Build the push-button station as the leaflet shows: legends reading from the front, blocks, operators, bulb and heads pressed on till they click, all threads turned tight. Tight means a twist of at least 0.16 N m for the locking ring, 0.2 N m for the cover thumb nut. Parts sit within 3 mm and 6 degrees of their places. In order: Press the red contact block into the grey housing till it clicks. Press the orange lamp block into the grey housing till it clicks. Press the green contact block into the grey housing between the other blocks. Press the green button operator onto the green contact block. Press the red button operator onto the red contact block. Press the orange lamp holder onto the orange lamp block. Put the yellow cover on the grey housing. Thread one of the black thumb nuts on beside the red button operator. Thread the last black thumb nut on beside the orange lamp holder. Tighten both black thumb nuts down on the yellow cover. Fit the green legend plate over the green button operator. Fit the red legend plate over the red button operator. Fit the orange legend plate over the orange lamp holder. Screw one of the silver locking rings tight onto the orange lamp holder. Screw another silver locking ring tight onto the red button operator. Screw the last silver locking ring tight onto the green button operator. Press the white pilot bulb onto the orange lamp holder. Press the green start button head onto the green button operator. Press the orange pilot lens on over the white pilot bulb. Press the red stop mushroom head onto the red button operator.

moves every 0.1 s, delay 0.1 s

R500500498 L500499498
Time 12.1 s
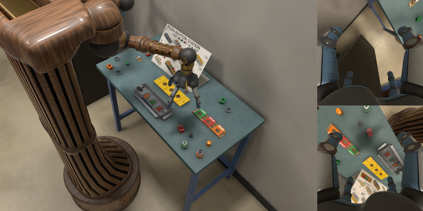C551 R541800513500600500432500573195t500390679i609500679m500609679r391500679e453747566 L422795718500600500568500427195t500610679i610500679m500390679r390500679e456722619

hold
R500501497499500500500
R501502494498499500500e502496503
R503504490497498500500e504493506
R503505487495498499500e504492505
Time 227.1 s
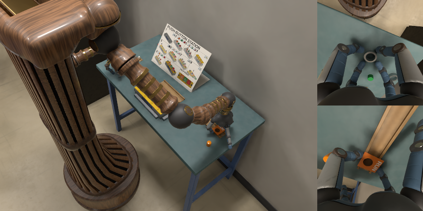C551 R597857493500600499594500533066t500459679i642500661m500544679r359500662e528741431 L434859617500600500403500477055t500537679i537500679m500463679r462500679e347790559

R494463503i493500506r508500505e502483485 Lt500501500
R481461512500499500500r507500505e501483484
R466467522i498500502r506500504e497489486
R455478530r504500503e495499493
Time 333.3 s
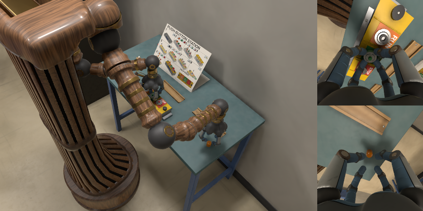C551 R581842468500600500533500405046t500467679i533500679m500533679r468500679e507734404 L496844549500600500475500597036t500528678i528500679m499473679r473501679e393788552

L499499501500542500500
L498499501500541499500
L499499501500541499500
L499499501500541500500e502498495
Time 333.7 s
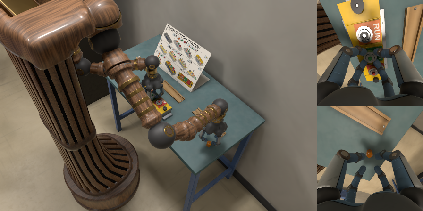C551 R581842468500600500533500405046t500467679i533500679m500533679r468500679e507734404 L496844549500600499540501592036t500528678i528500679m499473679r473501679e393788555

L499500501500542500500
L499500501500541499500
L499499501500536499500
L499499501500530499500e501499492
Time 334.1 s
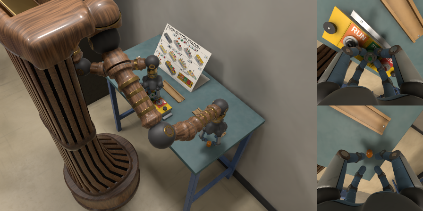C551 R581842468500600500533500405046t500467679i533500679m500533679r468500679e507734404 L496845549500600499587501549036t500528678i528499679m499473679r473501679e393788554

L499500501500518499500i485501493m502517492
L499500500501506500500
L499500500501501500500i486502493m505517492r516498492
hold
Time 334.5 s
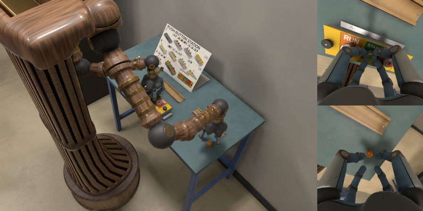C551 R581842468500600500533500405046t500467679i533500679m500533679r468500679e507734404 L496844549500600499598500522036t500528678i527499679m496473679r472502679e393788553

Lt500492497i488502495m504515494r513498494
Lt500497499i495501498m502506498r506499498
L499499501500499499500t500501500i500499500m500499500r499500500e501499494
L499498500500498499500i501500500e501498492
L499497500501497499500t500502500i502500500m500498500r499501500e502498493
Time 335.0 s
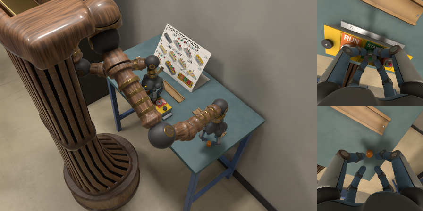C551 R581842468500600500533500405046t500467679i533500679m500533679r468500679e507734404 L496844550500600499597500523037t500529679i528499679m496472680r471501680e393788552

L499494500501491500500t500502500i502500500m500498500r498500500
L498492500500484500500t500505499i505500499m500495499r496500499
L498494500500472500500t500505500i507500500m502493499r493499499
L499497500500459500500i506501500m503494500
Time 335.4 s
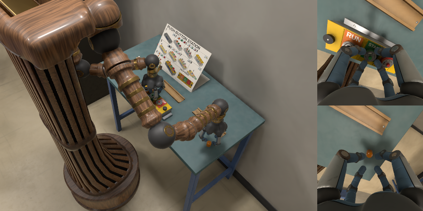C551 R581842468500600500533500405046t500467679i533500679m500533679r468500679e507734404 L496842550500600500593500536043t500532678i531499679m496469679r469501680e393787550

L499499499500452500500t500502501r497499500e504496487
L498500499500451501500m502499500
L498500500500451501500
L499499500500451500500e504495483
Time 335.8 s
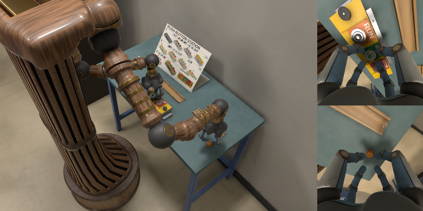C551 R581842468500600500533500405046t500467679i533500679m500533679r468500679e507734404 L496842550500600499548501588052t500536679i536500679m499464679r464500679e393786545

L499499500501451500500
L498499500500451501500
L498499499500451501500e506490476
L499499500501451501500
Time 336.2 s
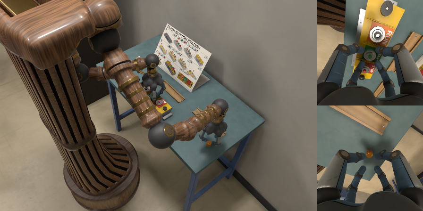C551 R581842468500600500533500405046t500467679i533500679m500533679r468500679e507734404 L496842550500600499474501597053t500536679i536500679m500464679r464500679e393784537

L499499500501451500500
L498499499500451500500
L498499500500451501500
L499499500501451501500e510482472
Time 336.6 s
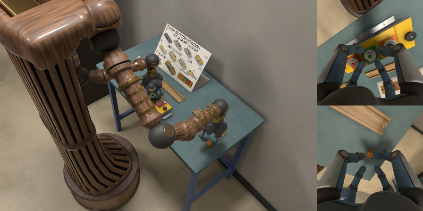C551 R581842468500600500533500405046t500467679i533500679m500533679r468500679e507734404 L496842549500600499414501551053t500536679i536500679m500464679r464500679e395778525

L499500500501454500500
L499502501501459500500
L498504500501463501500e508489485
L498504500500468501500e504496495
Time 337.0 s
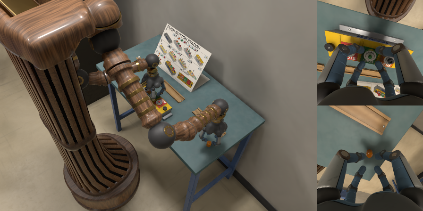C551 R581842468500600500533500405046t500467679i533500679m500533679r468500679e507734404 L497843550500600499402500483053t500536679i537500679m500464679r464500679e399771513

L498504501500476500500e502497498
hold
L498500499500498500500
hold
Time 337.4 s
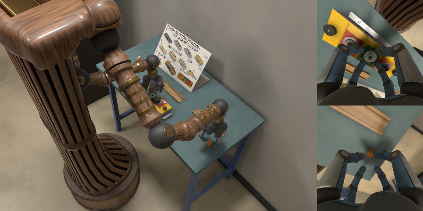C551 R581842468500600500533500405046t500467679i533500679m500533679r468500679e507734404 L497844550499600499414499449053t500536679i537500679m500464679r465498679e400769511

L498500500r498503500
Lt500495500i495500500m500505500r504502500
L498500500r504501500e499504505
L498500500500501499500t500495500i495500500m500505500e497507507
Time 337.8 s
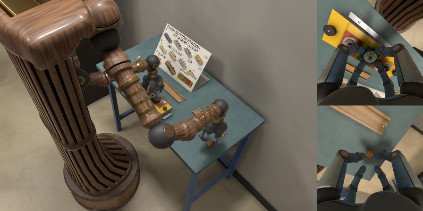C551 R581842468500600500533500405046t500467679i533500679m500533679r468500679e507734404 L496844549499600499414499449048t500534679i535500679m500466679r466500679e400769511

L498500500500503499500t500495500i494500500m500505500r504500500e499504505
L498499499500506500500t500495500i495500500m500505500r504500500e501502504
L499499499500511500500t500495500i494500500m500505500r504500500
L499500500500521500500t500497500i494500500m500501500r505500500
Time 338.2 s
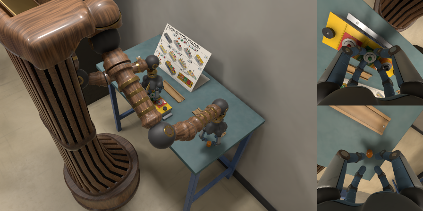C551 R581842468500600500533500405046t500467679i533500679m500533679r468500679e507734404 L496844549500600499410499456037t500528679i529500679m500471679r471500679e398772514

L499500501500536500500t500497498i496500498m501504498r503500498
L499500501499547499500t500492496i490501495m501511495r510499495
L498500501499551499500t500487493i483501490m501518491r517499491
L498500501500551499500t500486493i481501490m501520490r519499491
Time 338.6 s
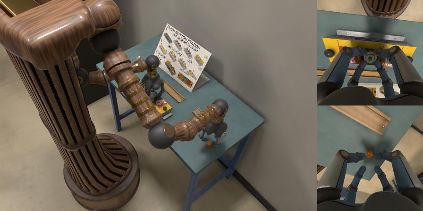C551 R581842468500600500533500405046t500467679i533500679m500533679r468500679e507734404 L496844549500600499401500513035t500527679i527500679m500472679r472500678e396777522

L499500500500551500500m500519490e498513530
L499499500499551500500
L499499500499551500500
L499499500499551499500
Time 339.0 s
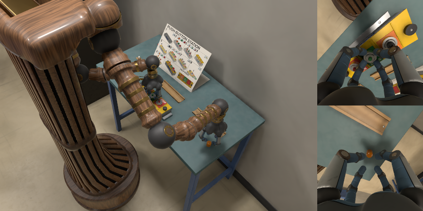C551 R581842468500600500533500405046t500467679i533500679m500533679r468500679e507734404 L496845549499600500439500579034t500526679i526500679m500473678r473500678e394783536

L498499500499551499500
L498499500500546499500
L499499500500534499500e501502511
L499499500499524500500
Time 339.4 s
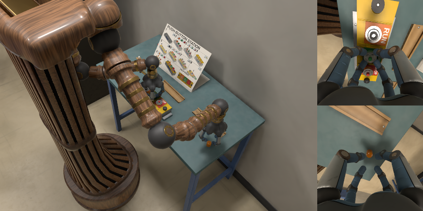C551 R581842468500600500533500405046t500467679i533500679m500533679r468500679e507734404 L496845549500600500507500600034t500527679i526499679m499473678r473501678e393786543

L499499500499521500500
L499499500499521499500
L499499500500522499500i483504491m504518491r518496491
L499499500500520500500
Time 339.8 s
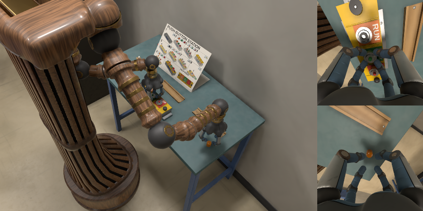C551 R581842468500600500533500405046t500467679i533500679m500533679r468500679e507734404 L496845550500600500539500592034t500526679i526498678m497473678r472502679e392787547

L499499500500513500500
L499499500500500500500i483508491m507519491r519493491
hold
Li483510491m508519491r518492491
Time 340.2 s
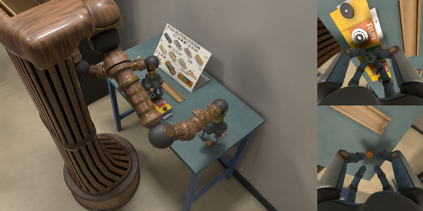C551 R581842468500600500533500405046t500467679i533500679m500533679r468500679e507734404 L496845550500600500548500588034t500526679i526496678m496473679r473503678e392787547

hold
Li482510490r518491490
Li482507491m505518491r518494491
Lt500494497i492504496m504509496r508496496
L498499500500503500500t500501500i500500501m500501500r500501500
Li501500500m500499500r499500500
L498500500500500500500t500501500i502501500m500498500r499499500
